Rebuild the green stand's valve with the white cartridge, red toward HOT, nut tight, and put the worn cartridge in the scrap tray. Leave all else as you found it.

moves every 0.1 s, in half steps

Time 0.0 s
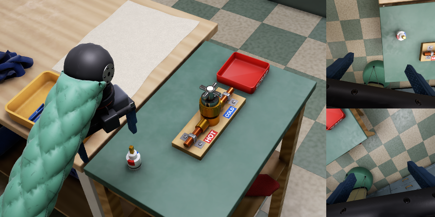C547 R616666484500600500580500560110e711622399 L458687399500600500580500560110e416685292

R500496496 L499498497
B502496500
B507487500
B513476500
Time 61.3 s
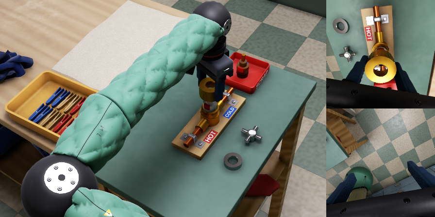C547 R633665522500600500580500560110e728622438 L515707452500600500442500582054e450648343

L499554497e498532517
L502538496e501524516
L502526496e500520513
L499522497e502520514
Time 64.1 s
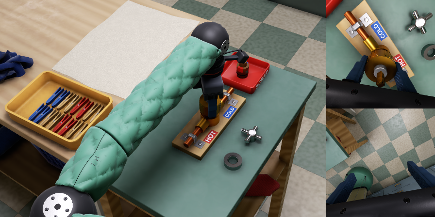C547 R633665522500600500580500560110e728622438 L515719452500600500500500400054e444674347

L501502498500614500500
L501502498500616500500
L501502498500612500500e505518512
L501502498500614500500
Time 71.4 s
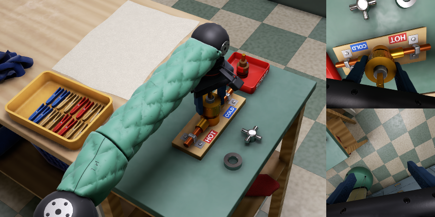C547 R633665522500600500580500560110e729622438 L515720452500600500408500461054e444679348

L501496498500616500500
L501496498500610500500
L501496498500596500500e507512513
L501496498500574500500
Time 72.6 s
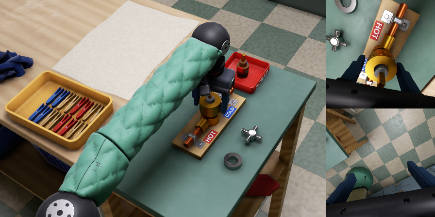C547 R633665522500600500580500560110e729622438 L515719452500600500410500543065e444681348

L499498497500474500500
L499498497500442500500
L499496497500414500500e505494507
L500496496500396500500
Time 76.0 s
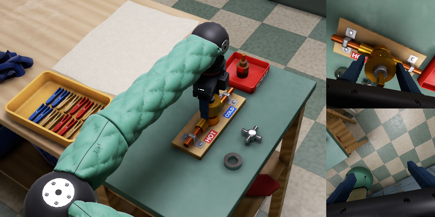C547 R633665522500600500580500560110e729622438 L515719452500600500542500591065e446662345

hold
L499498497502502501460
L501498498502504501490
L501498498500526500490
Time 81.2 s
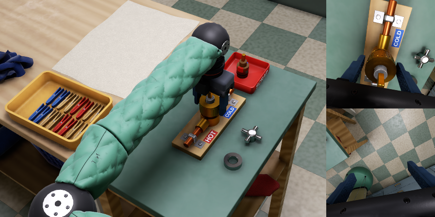C547 R633665522500600500580500560110e729622438 L515720452500600500586500448065e445672347

L499498497500386500500
L499496497500386500500
L501498498500388500500e506488505
L499496497500386500500
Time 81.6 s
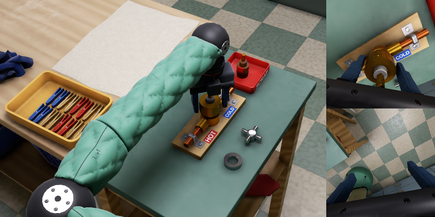C547 R633665522500600500580500560110e729622438 L515720452500600500596500528065e445667346

L500496496500386500500e508484506
L499498497500390500500
L499496497502402501500e508486506
L499496497502428501500
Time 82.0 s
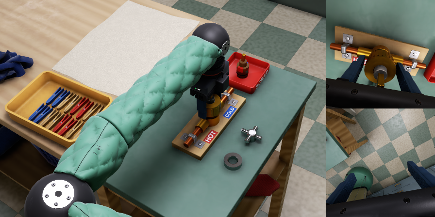C547 R633665522500600500580500560110e729622438 L515720452500600500551500586065e446663346

L499496497500462500500
hold
hold
hold
L502496496500500500460
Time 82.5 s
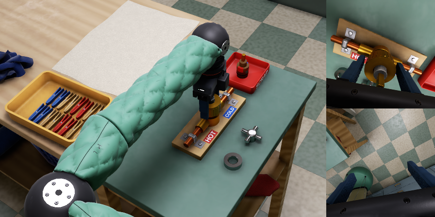C547 R633665522500600500580500560110e729622438 L515720452500600500543500590065e446662346

L502496496500500500460
L499496497500500500460
L499498497502500501460
L498498499502500501490
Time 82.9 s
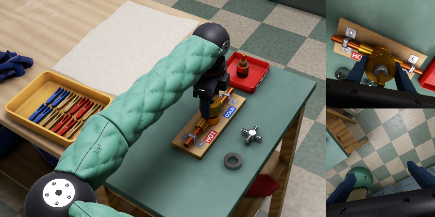C547 R633665522500600500580500560110e729622438 L515720452500600500542501591054e446662346

L499498497501500498490
L499498497501512498490
L499498497500542500500e503512511
L498498499500572500500
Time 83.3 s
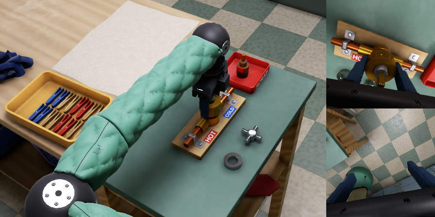C547 R633665522500600500580500560110e729622438 L515720452500600500553501585054e446663346

L500498500501598498500e501526512
L500498500501608498500
L500498500501614498500e501528512
L500498500501614498500
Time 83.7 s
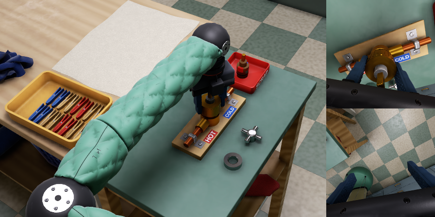C547 R633665522500600500580500560110e728622438 L515720452500600500597501526054e445667346

L500498500501614498500
L501498498501616498500e502526513
L501498498501616498500
L501498498498616499500
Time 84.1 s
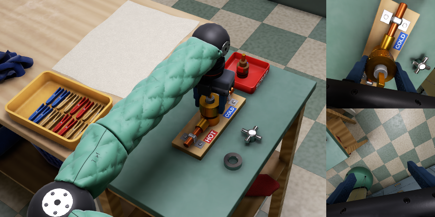C547 R633665522500600500580500560110e728622438 L515720452499600500584501446054e445671346

L501498498498616499500e504524514
L501498498498616499500
L501498498498616499500e503520511
L501498498498614499500
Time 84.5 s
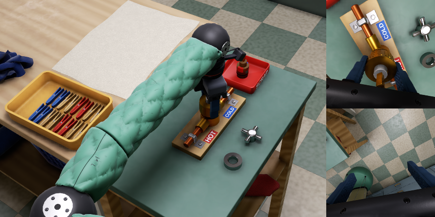C547 R633665522500600500580500560110e729622438 L515720452499600500517501401054e444674347

L501498498498614499500
L501498498498614499500e506522514
L501498498498616499500
L501498498498616499500e508516515
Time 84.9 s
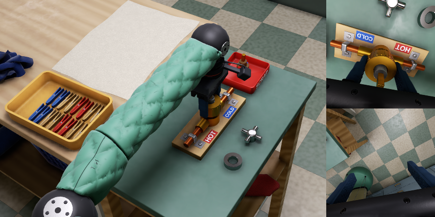C547 R633665522500600500580500560110e729622438 L515720452500600501439500421054e444678347

L502498496498614499500
L501498498500614500500e505518512
L501498498500614500500
L501498498500610500500e507512513
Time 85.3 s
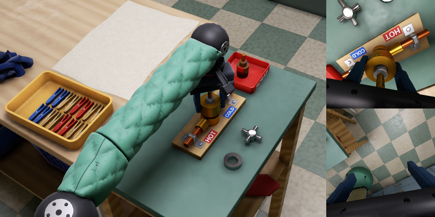C547 R633665522500600500580500560110e729621438 L515720452500600500401500489054e444681348

L500498496500602500500
L500498496500578500500
L500498496500544500460
L500496496500518500490
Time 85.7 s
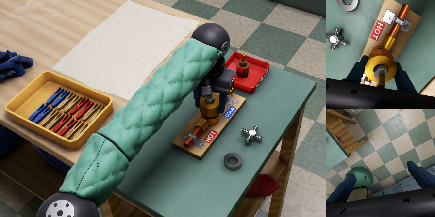C547 R633665522500600500580500560110e729621438 L515720452500600500409500540054e444682349

L500496496500508500490
L500496496500506500490
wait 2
L500496496500506500512
hold
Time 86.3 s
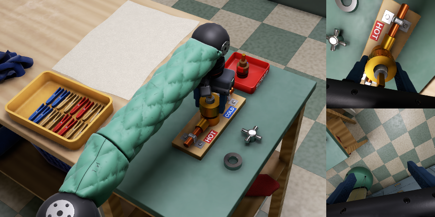C547 R633665522500600500580500560110e729622438 L515720452500600500409500542064e444682349

hold
hold
L498490499500500500500
L498468499500492500500
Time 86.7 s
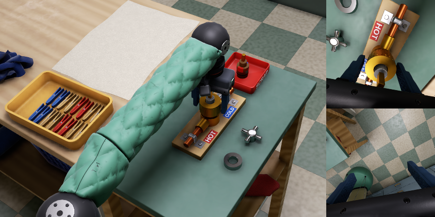C547 R633665522500600500580500560110e729622438 L515719452500600499409500542066e444682349

L499444497500484500500
L502426496500478500500e510464507
L504434488500476500500e507468504
L507460474502476501500e500482496
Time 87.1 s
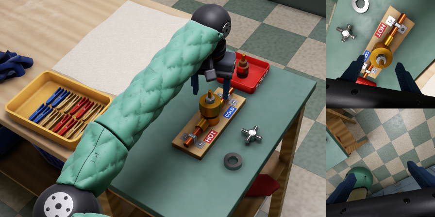C547 R633665522500600500580500560110e729621438 L515706451500600500404500527066e445675349

L512498456500478500500e490506485
L520528436500474500500e482514475
L526544421500470500500
L529550411500468500500
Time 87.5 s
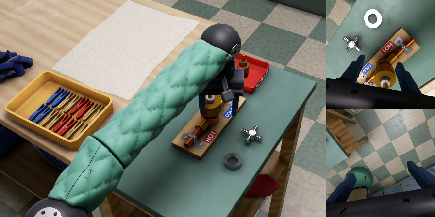C547 R633665522500600500580500560110e728622438 L520713437499600500400499508066e441676342

L531550410501468498500
L529550411498468499500e479524466
L524546424498472499500
L517540446500480500500
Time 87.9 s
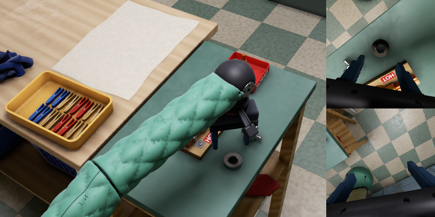C547 R633665522500600500580500560110e729622438 L526723421500600500401500486066e437680334

L510530467500488500500
L504514484
hold
hold
hold
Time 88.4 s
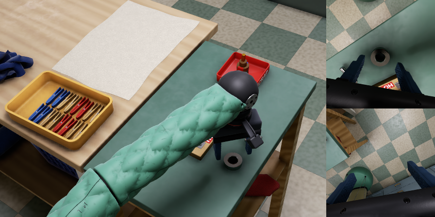C547 R633665522500600500580500560110e728622438 L527726418500600500401500483066e435682332

L501514498
L501532498
L499540497
L499534497
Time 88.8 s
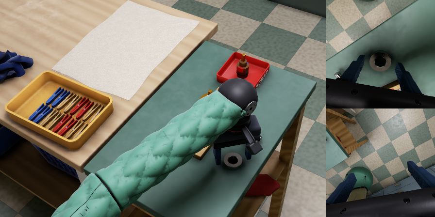C547 R633665522500600500580500560110e728622438 L527733418500600500401500483066e435686332

L500520496
hold
hold
hold
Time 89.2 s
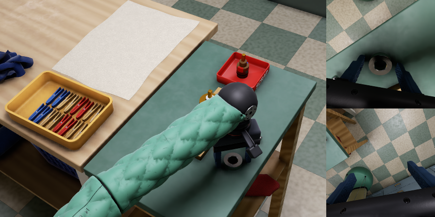C547 R633665522500600500580500560110e729622438 L527735418500600500401500483066e435687332

L500496500501500498460
L498498499501500498460
L499498497500500500460
L500498496500500500460
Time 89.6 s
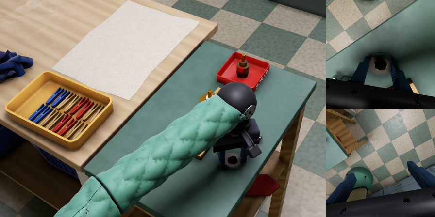C547 R633665522500600500580500560110e728622438 L527735418500600500401500483043e435688332

L501492498500500500490
L500470500500500500490e503484506
L499442502500500500490e505468507
L495412509e510458512
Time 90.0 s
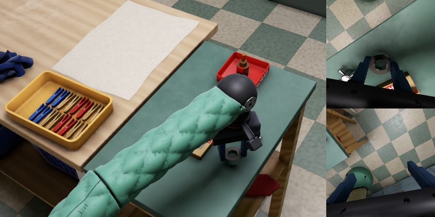C547 R633665522500600500580500560110e729622438 L527727419500600500401500483043e435684332

L492396520e512452515
L485390542
L478404559
L473424576
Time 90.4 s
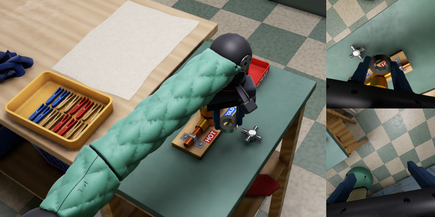C547 R633665522500600500580500560110e729622438 L523706429501600500401500483043e438674336

L469438590e532476551
L467458593e536478555
L468474587
L476492567
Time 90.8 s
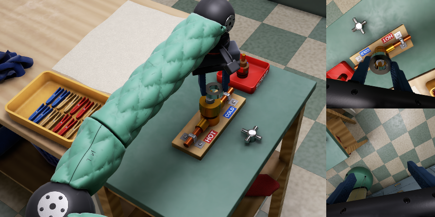C547 R633665522500600500580500560110e728621438 L516699448501600499401501483043e445669346

L484506539
L492508516
hold
hold
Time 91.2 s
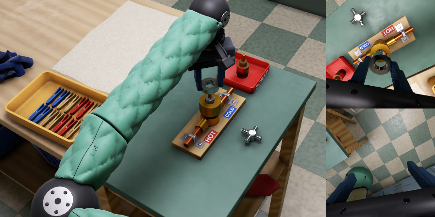C547 R633665522500600500580500560110e729621438 L515700452500600500401500483043e446670348

hold
hold
hold
L499518497
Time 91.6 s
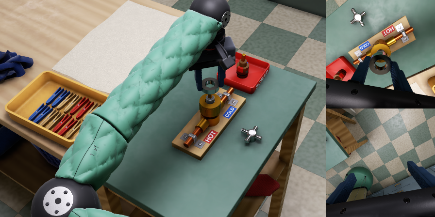C547 R633665522500600500580500560110e729622438 L515701452500600500401500483043e446670348

L501536498
L499544497
L499536497e501522507
L499532497e500518504
